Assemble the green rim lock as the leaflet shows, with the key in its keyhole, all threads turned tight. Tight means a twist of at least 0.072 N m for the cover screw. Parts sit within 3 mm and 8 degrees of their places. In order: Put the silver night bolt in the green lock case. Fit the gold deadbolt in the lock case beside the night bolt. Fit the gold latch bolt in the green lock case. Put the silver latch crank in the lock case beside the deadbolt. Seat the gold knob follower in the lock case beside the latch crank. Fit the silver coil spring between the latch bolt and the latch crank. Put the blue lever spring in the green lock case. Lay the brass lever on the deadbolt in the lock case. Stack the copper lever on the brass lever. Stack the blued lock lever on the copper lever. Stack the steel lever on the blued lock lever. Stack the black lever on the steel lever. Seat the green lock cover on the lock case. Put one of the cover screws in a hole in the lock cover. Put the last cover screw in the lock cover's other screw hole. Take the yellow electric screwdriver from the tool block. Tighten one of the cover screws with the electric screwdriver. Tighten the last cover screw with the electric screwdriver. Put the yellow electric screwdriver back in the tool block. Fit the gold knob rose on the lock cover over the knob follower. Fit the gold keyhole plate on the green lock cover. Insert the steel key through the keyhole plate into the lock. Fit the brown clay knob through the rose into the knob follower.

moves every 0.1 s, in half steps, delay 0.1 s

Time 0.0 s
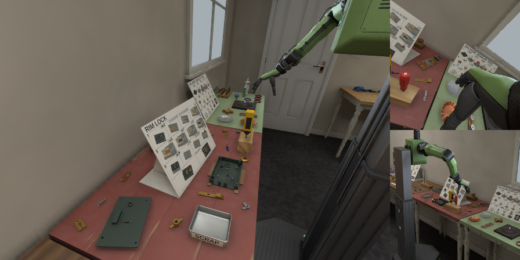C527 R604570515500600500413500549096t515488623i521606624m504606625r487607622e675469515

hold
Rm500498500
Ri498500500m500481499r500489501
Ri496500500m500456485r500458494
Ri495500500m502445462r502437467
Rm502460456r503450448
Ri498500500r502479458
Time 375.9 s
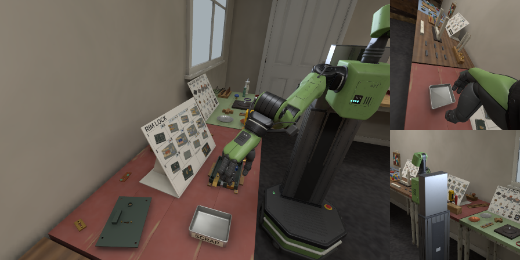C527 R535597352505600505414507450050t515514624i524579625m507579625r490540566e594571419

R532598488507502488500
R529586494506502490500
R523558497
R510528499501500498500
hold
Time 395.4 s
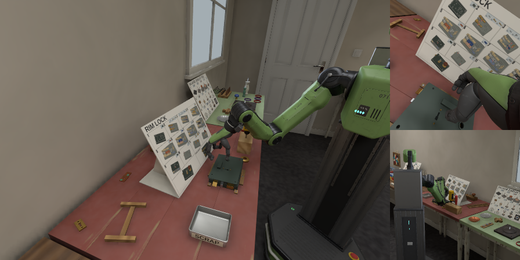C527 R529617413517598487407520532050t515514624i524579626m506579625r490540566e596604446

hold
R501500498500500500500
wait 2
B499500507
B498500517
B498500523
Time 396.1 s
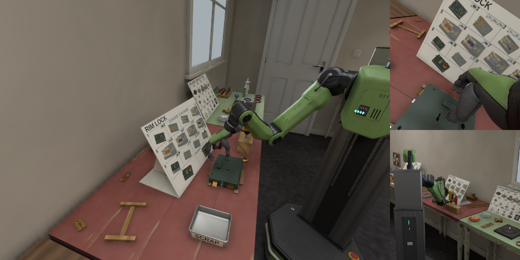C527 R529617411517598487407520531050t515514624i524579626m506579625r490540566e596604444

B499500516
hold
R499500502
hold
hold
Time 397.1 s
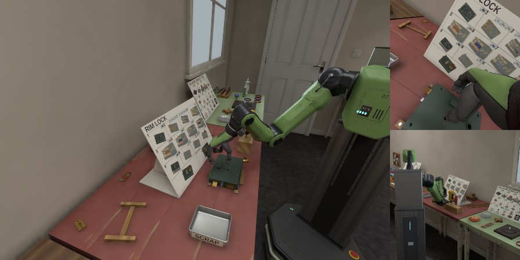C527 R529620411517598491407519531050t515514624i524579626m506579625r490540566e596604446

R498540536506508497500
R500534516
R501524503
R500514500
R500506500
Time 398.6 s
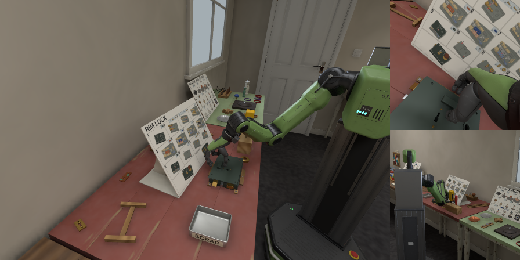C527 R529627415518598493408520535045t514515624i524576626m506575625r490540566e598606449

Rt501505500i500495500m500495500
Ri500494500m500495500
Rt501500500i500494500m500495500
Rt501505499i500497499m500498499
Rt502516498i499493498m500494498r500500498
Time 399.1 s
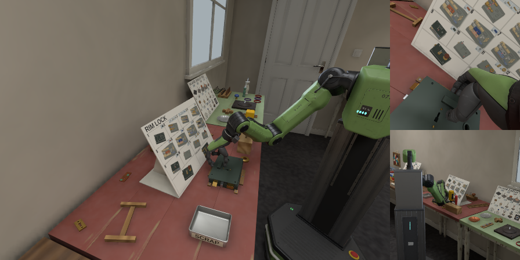C527 R528627415518598493408520535041t514515624i524570626m506571626r490540566e597606449

Rt502526495i499489497m500490496r500500497
Rt502526494i498488497m500489496r500500497
R501504503t502524494i498486497m499487496r500500497
R501500503t502523494r500500497
R501492503r500500497
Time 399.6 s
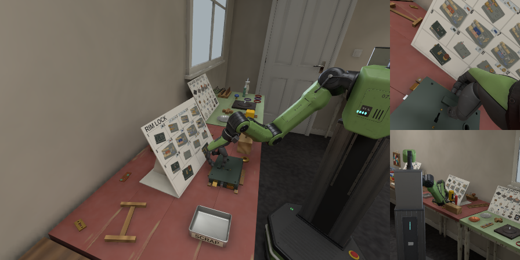C527 R528627415518598493408520535031t515522624i523569625m506569625r490540561e597606449

R502484504r500500497
R502474501
R503470499t502525493i499488497m500487496r500501497
R499472497
R499480497
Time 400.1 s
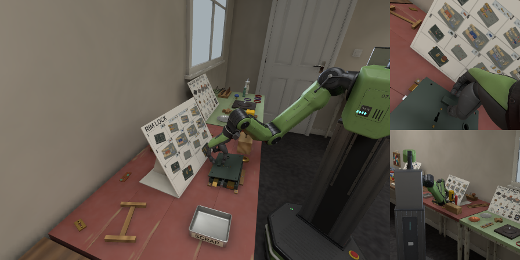C527 R529623416518598493408519535027t515525624i523566626m506568626r490541557e596605449

Ri499486496m499485494r500501499
hold
hold
Rr500501499
hold
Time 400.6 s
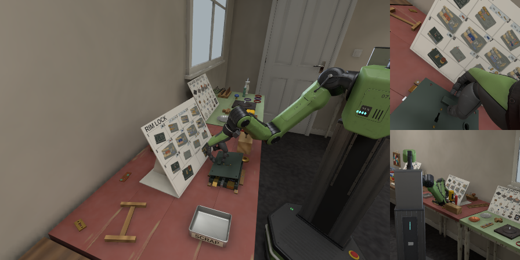C527 R528622416518598494408519535027t515525624i524565626m506568626r490543555e596604449

R501496494
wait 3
R502492497
R502488497
R500482496
R501480494
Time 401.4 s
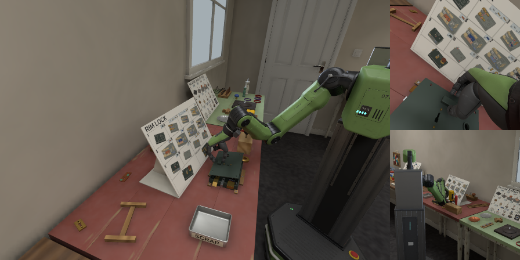C527 R528621416518598493408519535027t515525624i524565626m506568626r490543555e595604449

R504476489496500500500
R505476482495500501500
R507480476492500502500
R508486474492498502500
R505492482495498501500t504524492i498487495
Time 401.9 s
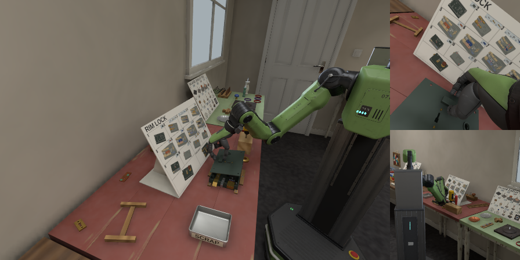C527 R529616412516598490408518534027t515525624i524565626m506568626r490543555e595604446

R502494492
R500496496
hold
R500496496498500499500
hold
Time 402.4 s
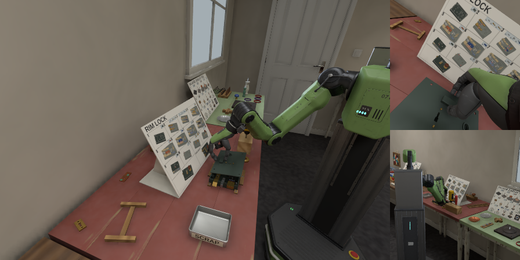C527 R529616411515598489407518533027t516525624i523566625m505568626r490543555e595604446

B497500506
B489500520
B479499537
R506494497 B473499547
B475499544
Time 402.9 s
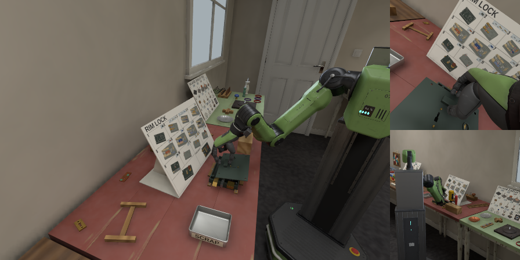C527 R537616401516598490405518525027t516525624i523566625m505568626r490543555e599604442

B483500528
hold
hold
hold
R502494497
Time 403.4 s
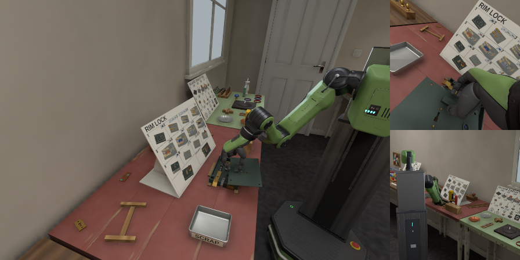C527 R541616396516598491404518521027t516524624i523566625m505567626r490543555e602604440

hold
hold
hold
R492496514502502501500
R482496531505506503500t502524493m500485493
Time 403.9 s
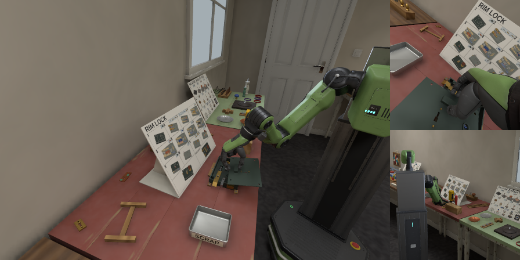C527 R540616398515599492404516522027t516524624i523565625m505567626r490543555e601604441

R470498552506510506500
R461500563507512511500
R459508568505514515500
R462518561504512514500
R478528538502506508500
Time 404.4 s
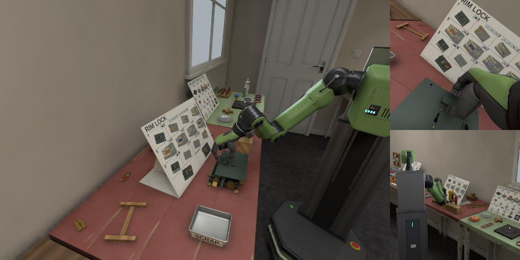C527 R531618413505600496405506532027t516523624i523565625m506567625r490543555e599603453

R492532514
R500524500497500501500
R502512497
R502504497
hold
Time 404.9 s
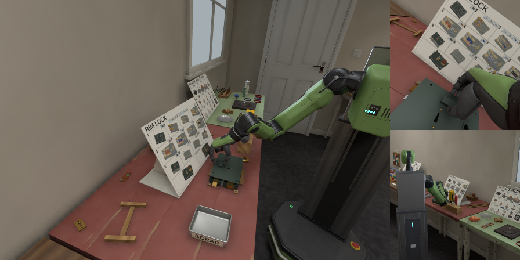C527 R530624415502600496406504533027t515523624i523565625m506567625r490543555e601604457

hold
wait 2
R500496496498502496500
R501496494499504495500
hold
hold
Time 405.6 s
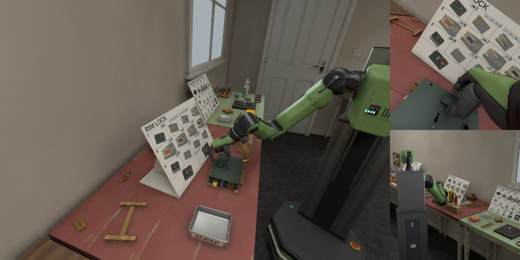C527 R530624415504600496406505534027t515523624i523565625m506567625r490543555e601604455

hold
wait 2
R500498496
R500500496
R500502496498498499500
R500502496
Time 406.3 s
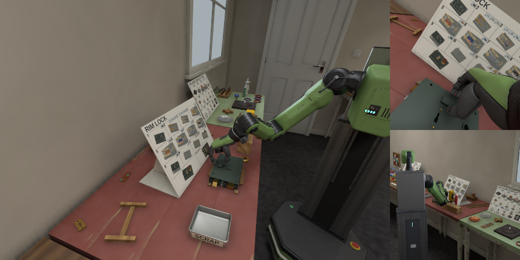C527 R529625414504600496406505534027t515523624i523565625m506567625r490543555e601604455

hold
R499498497
R501498498
R503498499
R504498498
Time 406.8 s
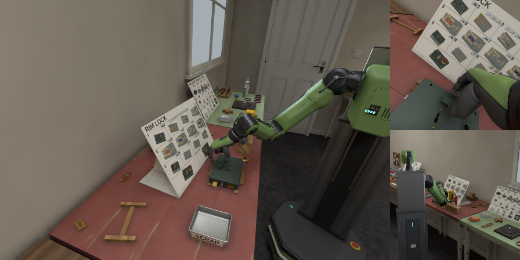C527 R529625415504600496406505534027t515523624i523565625m506567625r490543555e601604456

hold
R501498494
hold
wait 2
R501498498
hold
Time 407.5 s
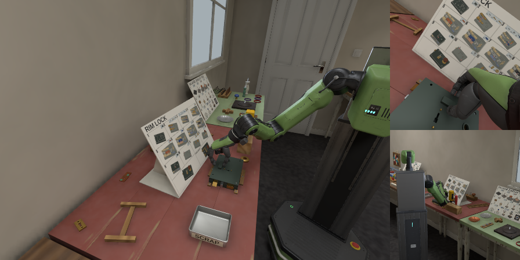C527 R529626415504600495406505534027t515523624i523565625m506567625r490543555e601604456

R501500498
hold
R502498497
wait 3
R502500497t501513497i499494498m500493497
Rt501500500i500501500m500499500
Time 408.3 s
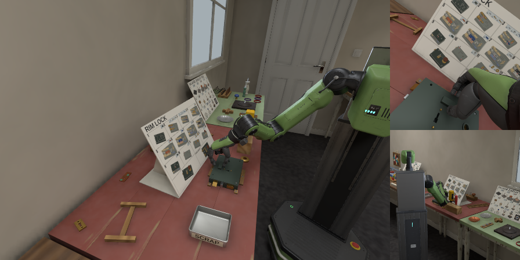C527 R529626415504600495406505534027t516523624i523565625m506567625r490543555e602604456

R502498497500500500500t500498500i500502500m500502500
R500496496t500497500i500503500m500503500
Rt500496500i500504500m500505500
Rt500494500i500508500m500507500r500499503
R501502498500500500500t500497500r500498506
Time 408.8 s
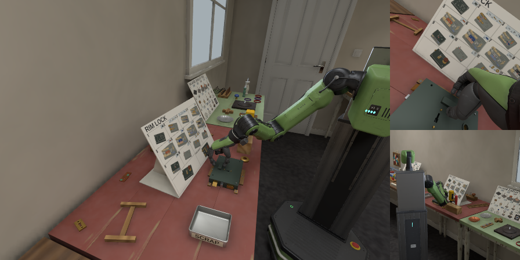C527 R529626414504600495406506534038t516518625i523570625m506572625r490543556e602604456

Ri501505501r500498508
Ri501502500m501501500
Rt500501500r500500504
R500498500i500501500
R500494500r500500502
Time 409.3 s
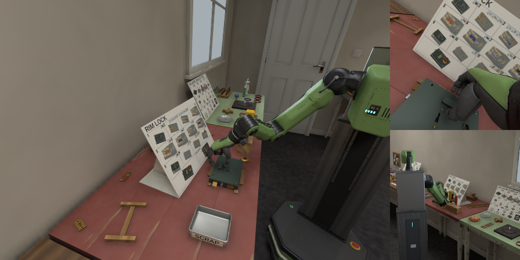C527 R530626414504600495406506534043t516517625i524575625m506575625r490541564e602604456

R500484500
R502478501
R502472501502500501500
R500468500
R498472499
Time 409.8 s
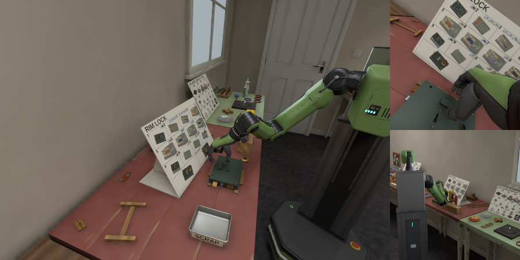C527 R530622414504600496406505534043t516518625i524576626m507575625r490541566e600603455

R498484499
hold
hold
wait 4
R501500503
hold
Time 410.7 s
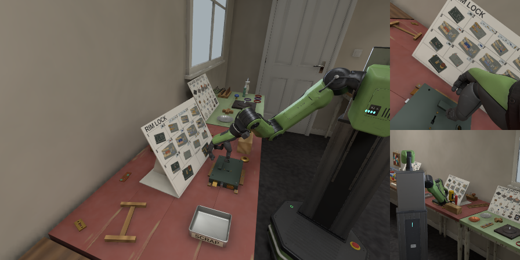C527 R530619414503600496406505534043t516518625i524576626m507575625r490541566e599602455

R499500502
R499500502500500500500
hold
Rt499503500i500497500m500497500
R503500499t499511500i500489500m500489500
R506498501t500512500i500488500m500488500
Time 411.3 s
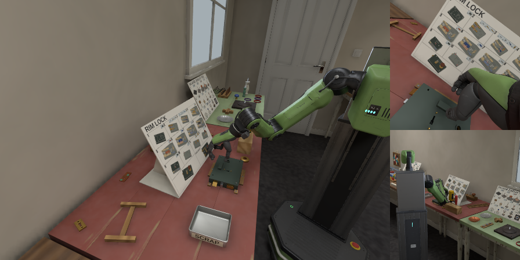C527 R529619415503600496406504534035t515521625i524572626m507571626r490541566e599602455

R511496504501498503500t500503499i500498499m500498499
R515494506501496505500t501511497i499495498m499495498r500500498
R524490511501494510500t500501500i500499500m500499500r500499500
R532484516501492514500t501508498i499494499m500494499r500500499
R540476523501488522500t501513496i499492498m500492497r500500497
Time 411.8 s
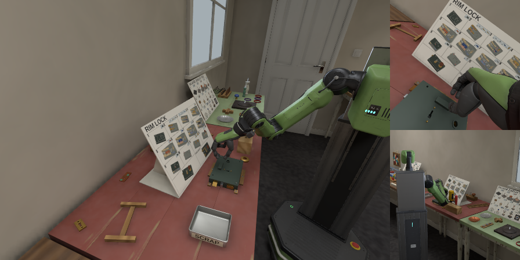C527 R534617417497600497405498530016t515532623i523564625m506563625r490540565e602604461

R543468529502484529500t502521493i499489497m499489496r500500497
R538464526503480532500t499493503i501504502m500502502r500500502
R529464519500476532500t499491504i501505502m500504503r500500503
R518464508500474532500t499487504i501505502m501507503r500500503
R512464500499474530500
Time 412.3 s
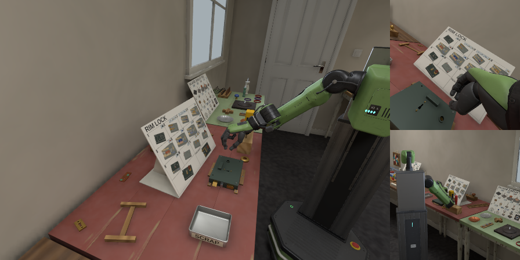C527 R541608423470595495405471513012t515534624i524562625m506561625r490540566e608601483

R507464492498472527500
R502466485497470526500
R498470480496468523500
R495472476497466521500
R495474472496464519500
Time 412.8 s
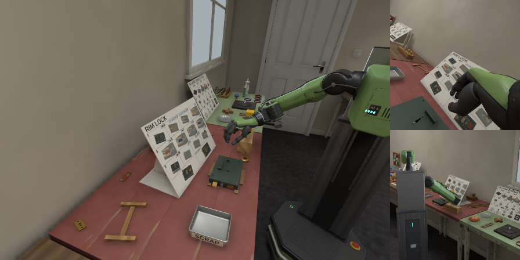C527 R541599419453586482414451489016t515532624i524562625m507562625r490540566e607587500

R495476469496464516500
R493480468497464514500
R490480469499462511500
R491482472498460508500
R490482473499460506500
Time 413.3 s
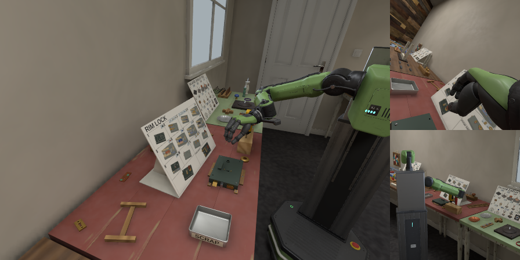C527 R539593410453580462430441461016t515532624i524562625m507562625r490540566e601568508

R489484475500462504500
R487484479501462503500
R487482483502460501500
R487478490504460498500
R486474497505462496500
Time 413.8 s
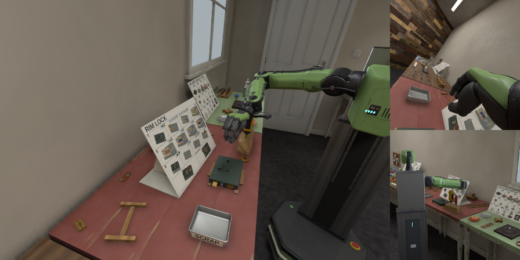C527 R536589405466580451446440441016t515532624i524562625m507562625r490540566e595548509

R486470501507462495500
R486464508508462493500
R486458513509464492500
R485448519512466491500
R486438524515466490500
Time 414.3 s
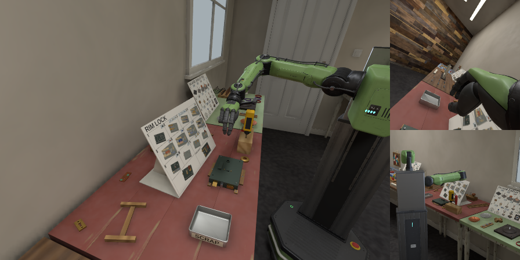C527 R533579408487585450465449422016t515532624i524562625m507562625r490540566e590527503

R489430528515468490500
R494424531516470488500
R497428529515476490500
R500436523514480492500
R501460514509488496500
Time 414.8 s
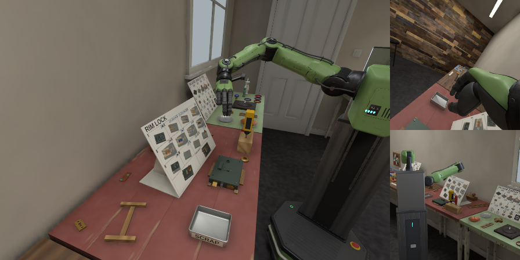C527 R532560416506592462482463409016t515532624i524562625m507562625r490540566e590509494

hold
hold
R500500500
hold
B503500498
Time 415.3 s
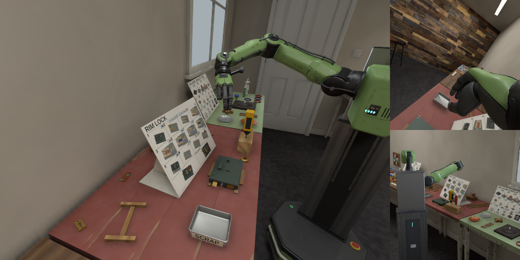C527 R532559416506592462483464408016t515532624i524562625m507562625r490540566e590507493

B511500494
B520500488
B530499479
R497504498 B538499470
B547498466
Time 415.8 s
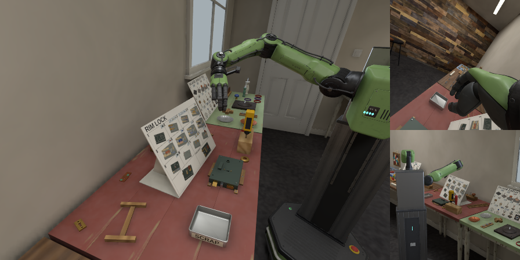C527 R521559414505592462480464409016t515532624i524562625m507562625r490540566e583507489

B554497463
B560497460
B566496459
B570496458
B573495457
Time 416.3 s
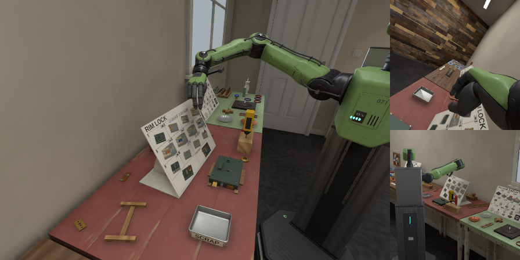C527 R496560417500592462467464413016t515532624i524562625m507562625r490540566e568507483

B574495458
B575495458
B574496461
B571496464
B568496465
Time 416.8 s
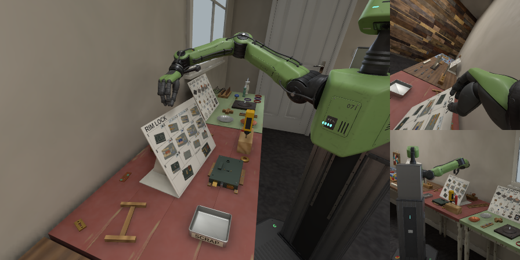C527 R469560423494592462456464418016t515532624i524562625m507562625r490540566e548507479

B564497467
B558497472
B551498475
B544498478
B536498483
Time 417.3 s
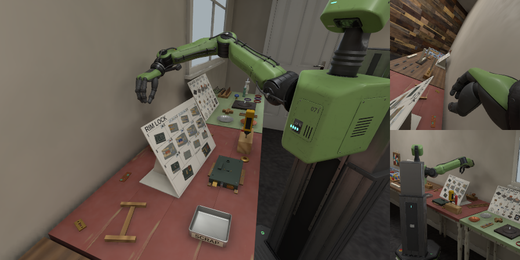C527 R448560430490592463447464423016t515532624i524562625m507562625r490540566e532507477

R503498499 B527498487
B517499494
B507499499
hold
hold
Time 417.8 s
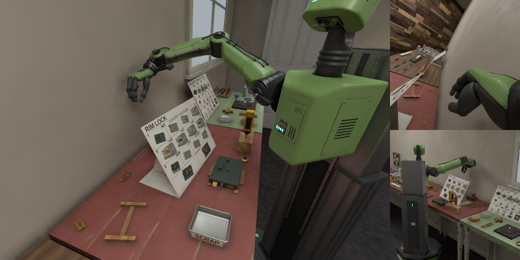C527 R442560431489592463445464424016t515532624i524562625m507562625r490540566e527507476

hold
hold
hold
hold
hold
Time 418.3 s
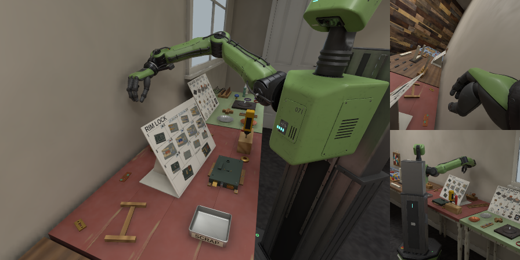C527 R442560432489592463445464425016t515532624i524562625m507562625r490540566e527507476

hold
hold
R500520504505498499500 B500500500
R500542512508498498500
R500568521514496496500
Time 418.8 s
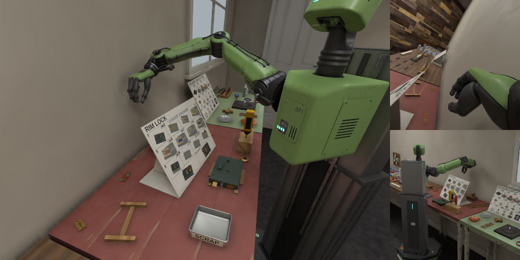C527 R442564433490594466445467423016t515532624i524562625m507562625r490540566e526508476

R501582526516494496500
R507592532520492493500
R511594536520490493500
R517592542519486495500
R523588548517484494500
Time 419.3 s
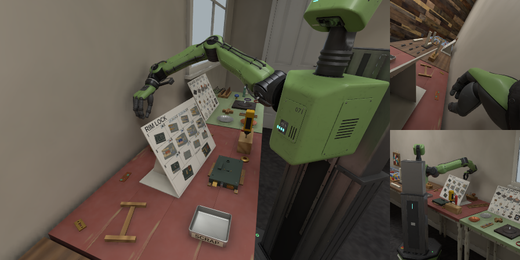C527 R445586442497598481451482415016t515532624i524562625m507562625r490540566e520513474

R529584554515484495500
R534578557514482496500
R538570559510480499500
R539560557507482500500
R528550539507488504500
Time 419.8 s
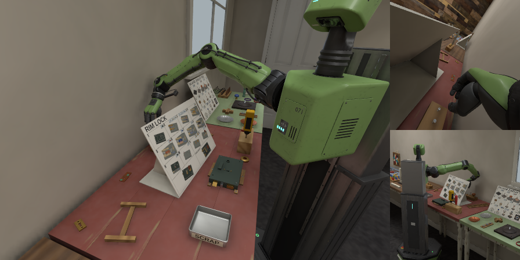C527 R454606457501600490465491407016t515532624i524562625m507562625r490540566e518522475

R514542520508494507500
R504526505
hold
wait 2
R500502500
R501510498e498510499
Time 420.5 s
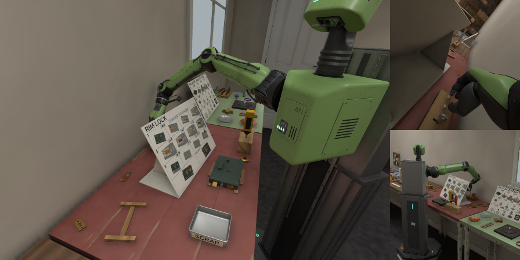C527 R455612460498600494467493406016t515532624i524562625m507562625r490540566e518524476

R501516498e498518499
R498514499e498516499
hold
hold
hold
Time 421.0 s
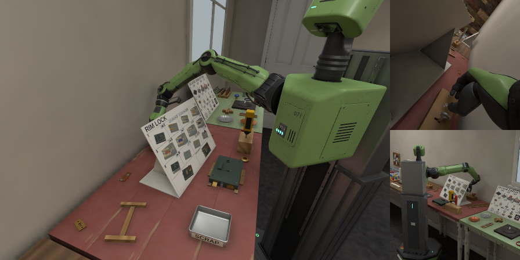C527 R455614460499600494467493406016t515532624i524562625m507562625r490540566e518527476

hold
R502512501503500502500
R503526499506500506500
R504534498508500507500
R504534498509500508500
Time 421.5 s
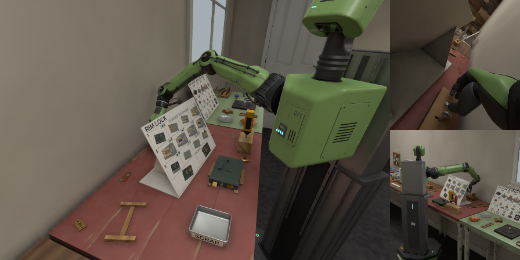C527 R456618460496600497467495406016t515532624i524562625m507562625r490540566e518527476

R501528498510502506500
R500522500507502504500
R500516500505500503500t500498501
R502512501t500497501
R502506501501500503500
